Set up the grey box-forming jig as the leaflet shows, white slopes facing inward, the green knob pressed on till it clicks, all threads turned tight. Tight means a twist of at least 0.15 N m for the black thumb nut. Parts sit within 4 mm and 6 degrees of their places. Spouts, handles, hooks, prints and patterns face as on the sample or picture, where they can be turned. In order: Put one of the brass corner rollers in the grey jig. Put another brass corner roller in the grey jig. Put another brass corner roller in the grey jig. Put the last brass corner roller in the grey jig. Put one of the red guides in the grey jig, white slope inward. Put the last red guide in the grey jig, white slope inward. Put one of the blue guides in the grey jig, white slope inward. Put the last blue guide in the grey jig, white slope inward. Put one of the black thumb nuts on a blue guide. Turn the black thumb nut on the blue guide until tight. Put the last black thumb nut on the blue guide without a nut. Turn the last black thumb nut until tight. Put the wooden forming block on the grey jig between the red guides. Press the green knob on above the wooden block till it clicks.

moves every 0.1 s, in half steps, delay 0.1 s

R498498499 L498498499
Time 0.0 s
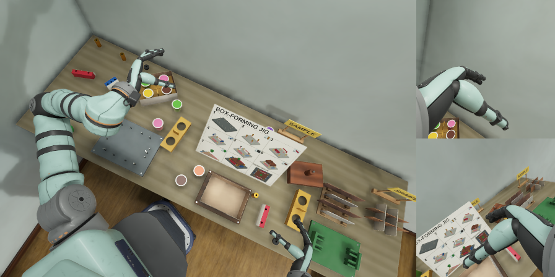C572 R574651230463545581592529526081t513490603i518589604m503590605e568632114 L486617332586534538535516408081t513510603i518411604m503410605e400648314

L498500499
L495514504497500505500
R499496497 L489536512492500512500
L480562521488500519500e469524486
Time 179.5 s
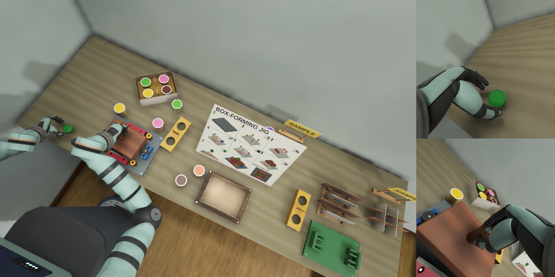C572 R436703312503600505544494590018t514523604i515555605m503551605e472680234 L366726327531594514543500410051t513493604i518429605m503429605e297685263

R499506497 L502502496
R499506497 L501502498
R500506496 L501502498
R502506496 L503502499
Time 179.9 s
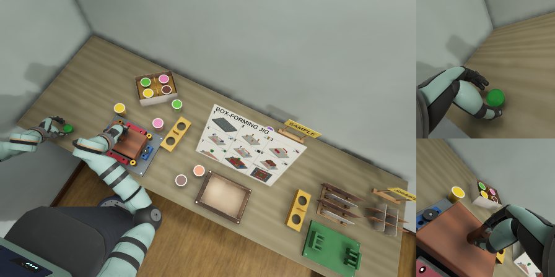C572 R435706312503600505544494590018t511523604i515555605m503552605e472681233 L366728327531594514543500410051t513493604i518429605m503429605e297685263

R502504496 L503502499
R502504496 L504502497
R501506498 L504502497
R499506497 L501502498
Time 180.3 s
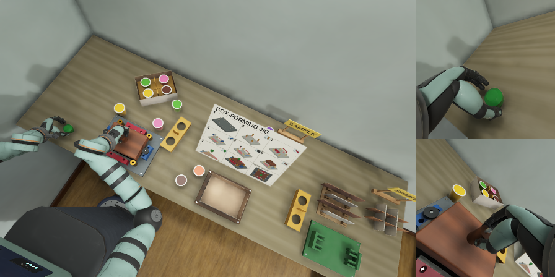C572 R436708312503600505544494590018t511523604i515555605m503552605e472681233 L367729327531594514543500410051t513493604i518429605m503429605e298686263

R500506496 L501502498
R502506496 L504502497
R501506498 L504500497
R501504498 L503500499
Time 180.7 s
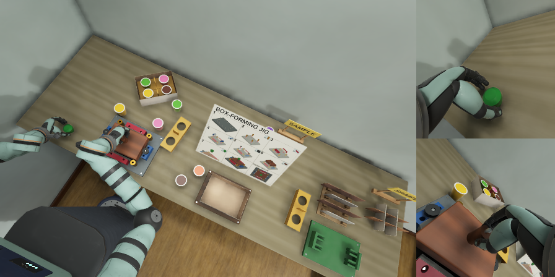C572 R436711312503600505544494590018t511523604i515555605m503552605e472682232 L367730328531594514543500410051t513493604i518429605m503429605e298686263

R500504496 L501502498
R500506496 L501502498
R501506498 L504502497
R502506496 L504500497e502498505
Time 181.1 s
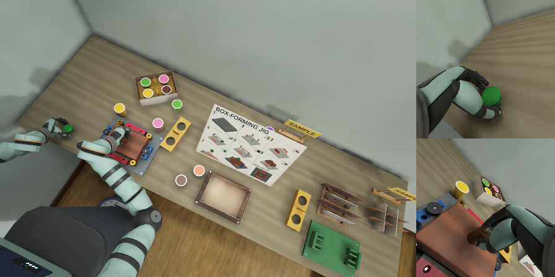C572 R435713312503600505544494590018t511523604i515555605m503552605e472682232 L367731328531594514543499410051t513493604i518429605m503429605e299686263

R505508496 L503500499e501498507
R502494496 L502496496e502500501
R505490496t501523491i502479491m500495498 L502494496
Rt504520493i502479491m500494497
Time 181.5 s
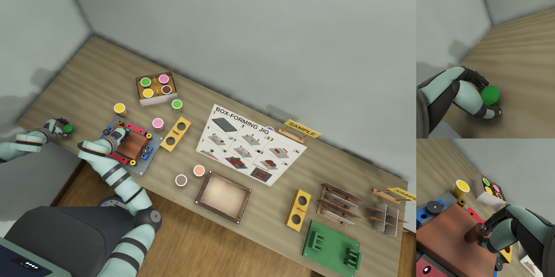C572 R436713312503600505544494590000t508538599i516548603m504547603e472682232 L368732328531594514543500410051t513493604i518429605m503429605e299686264

Rt506510497i501487496m500495498
Rm500494498
Rt505508497i498489496m500493498
Rt505509496i498488495m500492498
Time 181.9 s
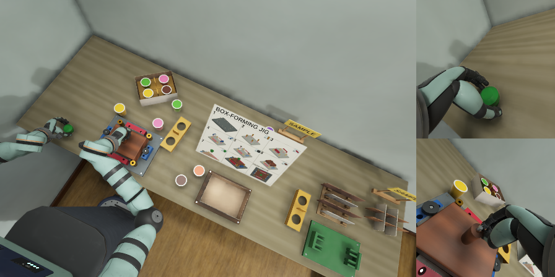C572 R437713312503600505544494590000t510542599i518545603m503547604e472682232 L368732328531594514543500410051t513493604i518429605m503429605e299686263

R492498494t505510496i499487495
Rm501492497 L501498498
Rt505511495i500485494m501491496 L501500498
hold
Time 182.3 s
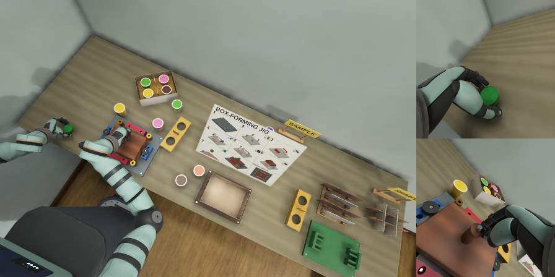C572 R437713312503600505544494590000t512543599i518545604m504546605e472682232 L368732328531594514543500410051t513493604i518429605m503429605e299686263

Rt504511494i498485493m500491496
Rt505512494i501484493
hold
hold
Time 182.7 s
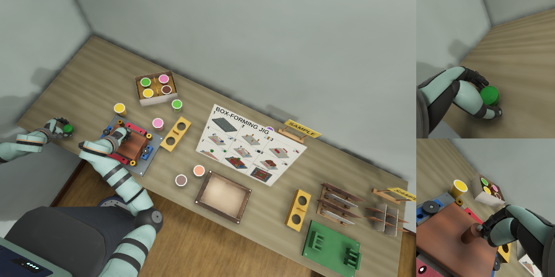C572 R437713312503600505544494590000t511543600i517545605m502544604e472682232 L368732328531594514543500410051t513493604i518429605m503429605e299686263

Rt504512494i499484492m502491496 L498498499
hold
R491500495
R491506495t504513493
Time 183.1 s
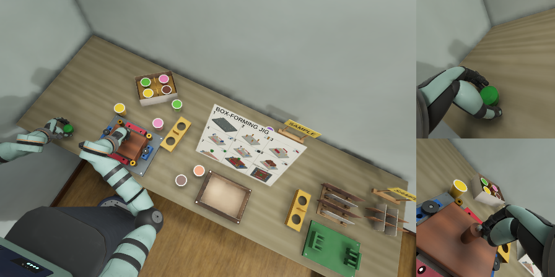C572 R437713312503600505544494590000t512542600i518544605m505544605e473682232 L368732328531594514543500410051t513493604i518429605m503429605e299686263

R488510496
R488512496
R487514495
R487514495499498502500
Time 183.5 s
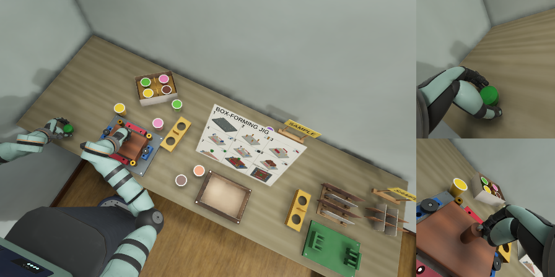C572 R438714312503600506544494589000t512542600i518544605m505544605e473683231 L368732328530594514543500410051t513493604i518429605m503429605e299686263

R496494500500500500500
hold
R494494499
hold
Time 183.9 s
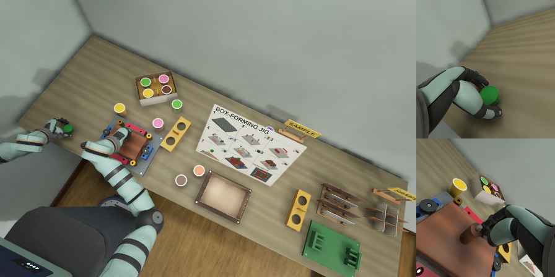C572 R438714312503600506545494589000t512542600i518543604m505544605e473683231 L368732328531594514543500410051t513493604i518429605m503429605e299686263

hold
hold
hold
R495494497
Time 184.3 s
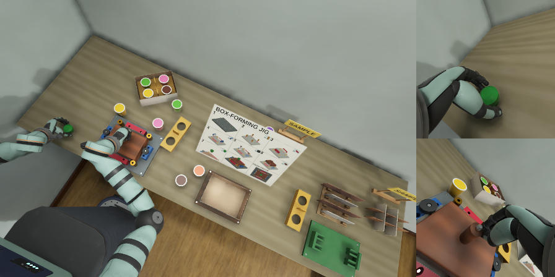C572 R438714312503600506545494589000t512542600i518543604m505544605e473683231 L368732328531594514543500410051t513493604i518429605m503429605e299686263

R495488497
R495482497
R495476497
R496470495
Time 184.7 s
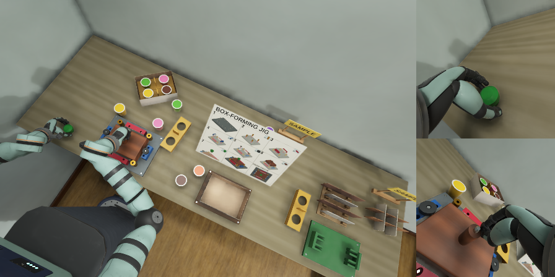C572 R437711312503600505544494589000t512542600i518543604m505544605e473682232 L368732328531594514543500410051t513493604i518429605m503429605e299686263

R496472495
R497472496i498486493
R501476498
R501486498t504514493
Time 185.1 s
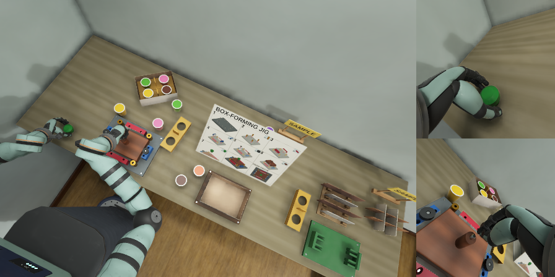C572 R437706312503600506544494589000t512542600i518541604m505544605e472682233 L367732328531594514543500410051t513493604i518429605m503429605e299686263

hold
R502498496
R501496498t503512494i498489495m499492496 Lt500497500i500501500m500501500
R501496498t502506496i499495497m499496497 Lt500494500i500505500m500505500
Rt501491501i501507501m499508500 Lt500494500
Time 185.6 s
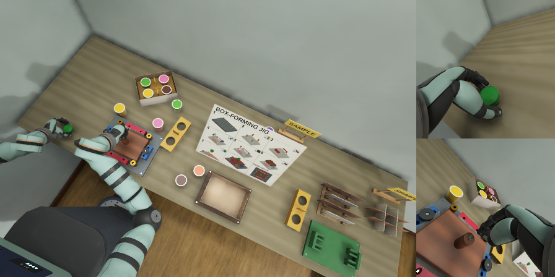C572 R437705312503600506544494589000t512542601i519540603m504543605e472681233 L368732328531594514543500410049t513491604i518429605m503430605e299686264

Rt500476503i500520503m500515501 Lt500495500i500505500m500505500
Rt500473503i501521502m500518501 Lt500496500i500505500m500505500
Rt500480503i500516502m500514501 Lt500496500i500505500m500506500
Ri499508500m500507500 Lt500496500i500505500m500506500
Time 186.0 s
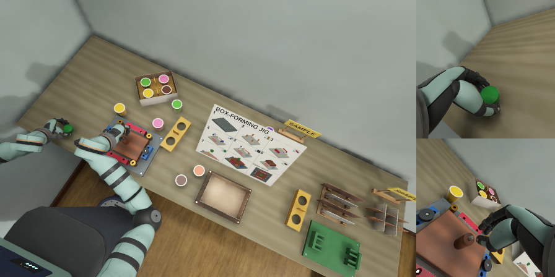C572 R437705312503600506544494589026t512521603i520559606m503559605e472681233 L368732328531594514543500410037t513486604i518436605m503436606e299686264

Lt500501500i500502500m500501500
Lt500493499i500504499m500502499
Rt501501500i499499499 Lt501482496i500510498m500505498
Lt502472492i499516496m500509497
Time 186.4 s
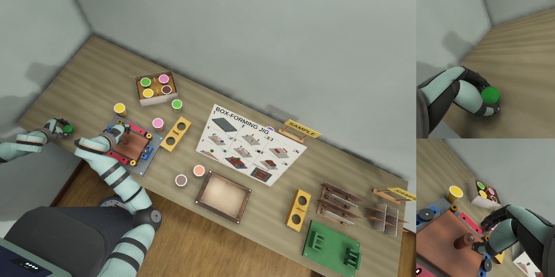C572 R437705312503600506544494589036t512515604i519564606m503563605e472681233 L368732328531594514543500410034t513485604i518439605m503438606e299686264

R502492496 L501492498
R502486496 L501486498t502473492i499518495m501511497
R511470501500502500500 L506472497500502500500
R521452507500504500500e519472519 L516454495500504500500
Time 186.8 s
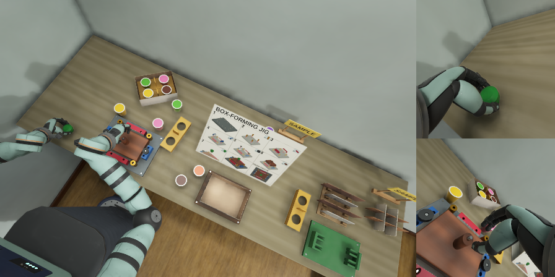C572 R437703312503600505544494589035t512516604i518562605m503563605e472681233 L368731328531594514543500410032t513483604i518439605m503439605e299686264

R537436512500506500500e528458524 L530436491500506500500
R551422515500510500500e520460522 L544424489500510500500
R559416517500512500500e516462522 L557420486500512500500
R561418521500510500500 L565422484500512500500
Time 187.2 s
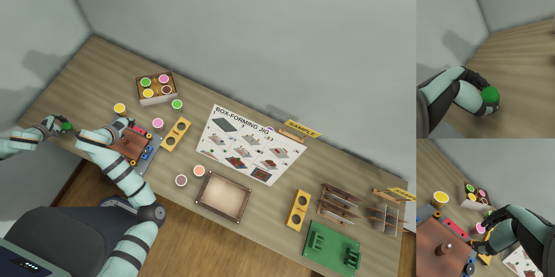C572 R446689316503600505550494587035t512516604i518562605m503563605e477672238 L375716326532594512538500407032t513484604i518439605m504439605e304686269

R565426522500510500500 L570428482500512500500
R564436520501510498500 L578434480500514500500e570508539
R551454515503508499500 L585444479500514500500e579506539
R536474509 L591454477500512500500e587506532
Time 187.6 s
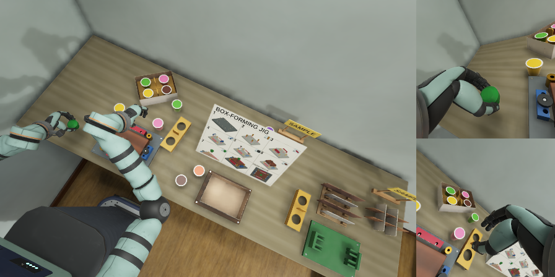C572 R460674320504600505556494583035t512516604i518562605m503563605e480665242 L391702322533594509528500404032t513484604i518439605m504439605e319689276

R521486504500502500500 L595468477500512500500
L598478476501514498500
L596490475501514498500
L596502475500512500500e573490515
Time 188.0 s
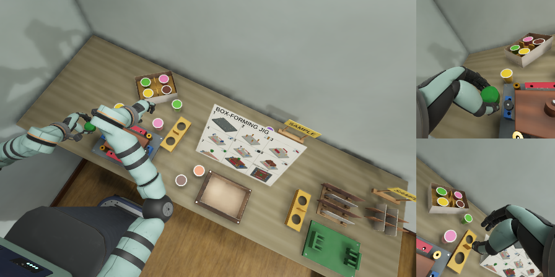C572 R464672322503600505557494582035t512516604i518562605m503563605e481663242 L412696317533594506519500402032t513484604i518439605m504439605e339689280

L591512477500512500500e561486516
L581518479501512498500e551486511
L560516484501508498500e535490507
L537512490501506498500
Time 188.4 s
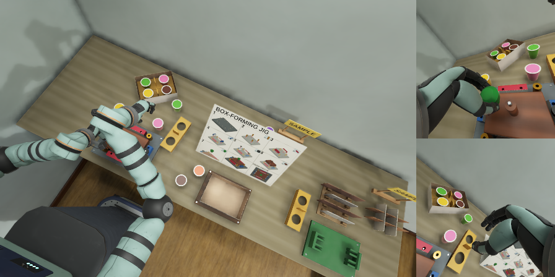C572 R464672322503600505557494582035t512516604i518562605m503563605e481663242 L432700313533594503510500401032t513484604i518439605m504439605e351687282

L517506493t504473492m500510497
hold
hold
L498498499
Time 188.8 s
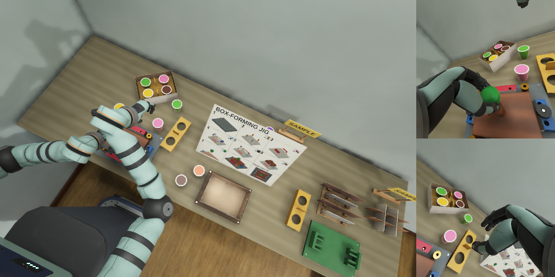C572 R463672322503600505557494582035t512516604i518562605m503563605e481663242 L435701312534594503509500400032t514484604i518439605m503439605e352686282

hold
hold
R498498499
hold
hold
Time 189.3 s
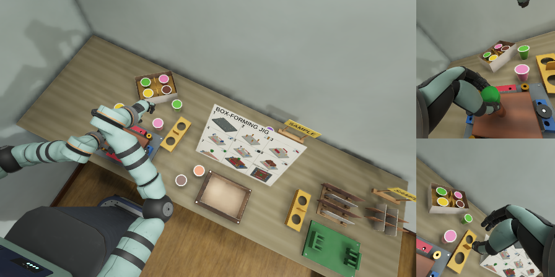C572 R463672322503600505557494582035t512516604i518562605m503563605e481663242 L435701312534594503509500400032t514484604i518439605m503439605e352686282

Lt501473491
L497498496499500502500
L496502495499500506500
L497504496
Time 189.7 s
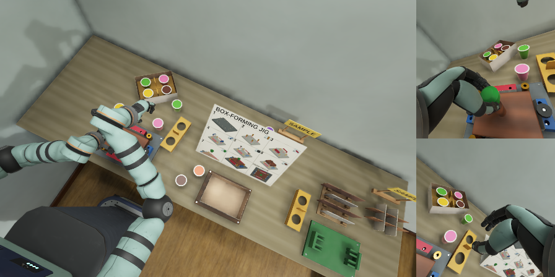C572 R463672322503600505557494582035t512516604i518562605m503563605e481663242 L435702312532595502508500400032t513483604i518439605m503439605e352687282

L499506497501500503500
L499508497
L499508497
L498508499
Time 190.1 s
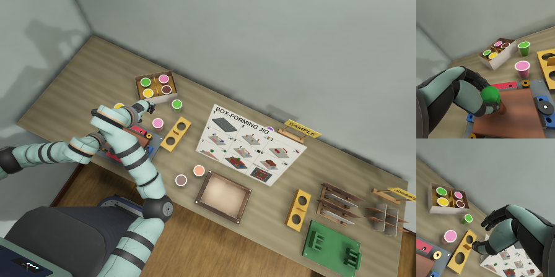C572 R463672322503600505557494582035t512516604i518562605m503563605e481663242 L435704311531595503508500400032t513483604i518439605m503439605e352687282

L498508499
L499510497
L499508497
L499506497
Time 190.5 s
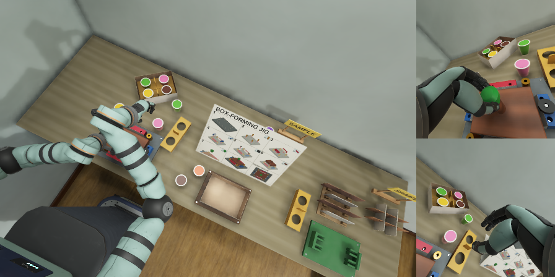C572 R463672322503600505557494582035t512516604i518562605m503563605e481663242 L435707312531595503509500400032t513483604i518439605m503439606e351687281

hold
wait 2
R499496497 L499502497
L499504497t503465486i499523492m501514495
L497506496t503462485i499525491
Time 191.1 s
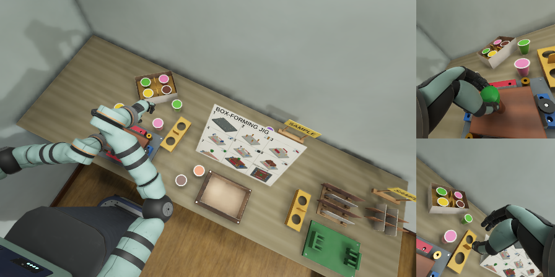C572 R463672322503600505557494582035t512516604i518562605m503563605e481663242 L435707312531595503509500400031t513483604i518439605m503439605e351687281

L499510497t503462484
L499514497
L499518497
L499518497
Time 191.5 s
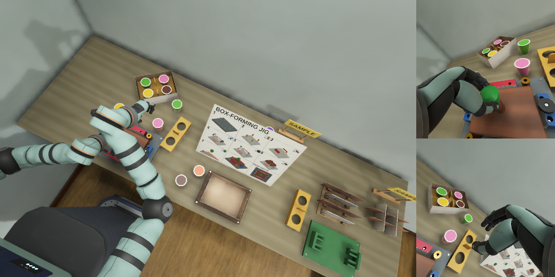C572 R463672321503600505557494582035t512516604i518562605m503563605e481663242 L435707312531595503509501400031t514483604i519439605m504439605e351687281

hold
hold
hold
L499510497
L499504497
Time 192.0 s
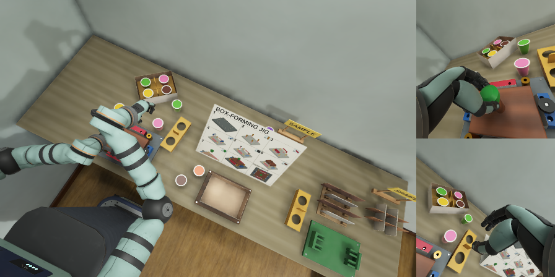C572 R463672322503600505557494582035t512516604i518562605m503563605e481663242 L435708312531595503508501400031t514482604i519439605m504439605e351687281

L499494497e502496505
L499484497
L499484497
hold
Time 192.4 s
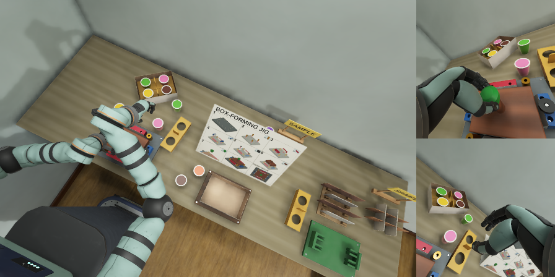C572 R464672322503600505557494582035t512516604i518562605m503563605e481663242 L435706312531595502509500400031t512483604i518439605m504439605e352687282

hold
Lt505462484m500515495
hold
hold
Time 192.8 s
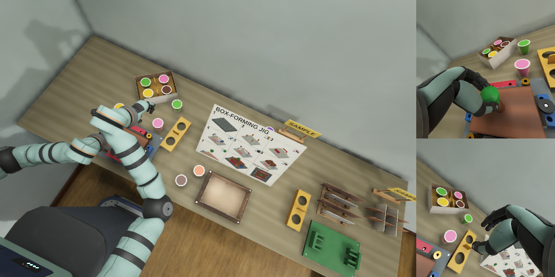C572 R463672322503600505557494582035t512516604i518562605m503563605e481663242 L435706312531595503509500400031t512482604i518439605m503439605e352687282

hold
L499498497
L497500496
L497502496
